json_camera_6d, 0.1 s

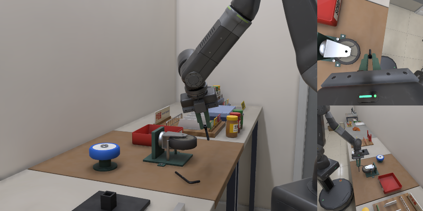R 152 62 1051, 26 82 51, 96 -20 -18, 12. Base. Camera 375, -1 -99 -17
{"arm": {"position": [0.152, 0.062, 1.051], "rotation": [0.045, -0.541, 0.840, 0.965, -0.195, -0.178], "gripper": 0.012}, "base": [0.000, 0.000, 0.000]}

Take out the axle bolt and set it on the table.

{"arm": {"position": [0.159, 0.094, 1.046], "rotation": [0.207, -0.621, 0.756, 0.950, -0.057, -0.307], "gripper": 0.007}, "base": [0.000, 0.000, 0.000]}
